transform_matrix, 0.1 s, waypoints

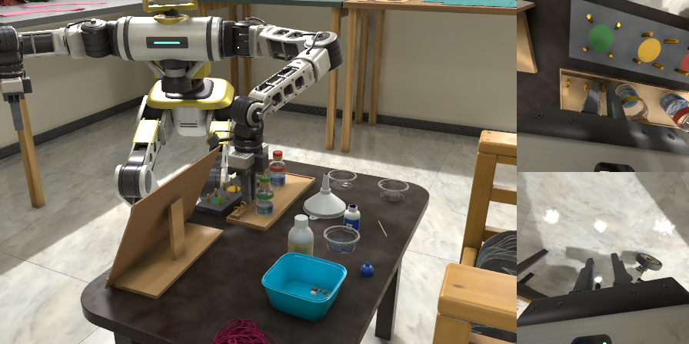R 361 -339 173, 0 -1 -100, -86 -51 0, 30. L 474 257 36, 0 0 -100, -91 42 0, 15. Base. Camera 1608 360 586, -92 -7 -39, -7 100 -1
right matrix: 0.505 -0.863 0.005 0.361 -0.863 -0.505 -0.005 -0.339 0.007 -0.001 -1.000 0.173; gripper: 0.030
left matrix: -0.417 -0.909 -0.003 0.474 -0.909 0.417 -0.005 0.257 0.005 0.001 -1.000 0.036; gripper: 0.015
base: 0.000 0.000 0.000

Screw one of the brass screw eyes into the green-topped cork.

right matrix: 0.501 -0.865 0.005 0.361 -0.865 -0.501 -0.002 -0.338 0.004 -0.004 -1.000 0.172
left matrix: -0.425 -0.905 -0.003 0.474 -0.905 0.425 -0.005 0.257 0.005 0.001 -1.000 0.036; gripper: 0.000
base: 0.000 0.000 0.001
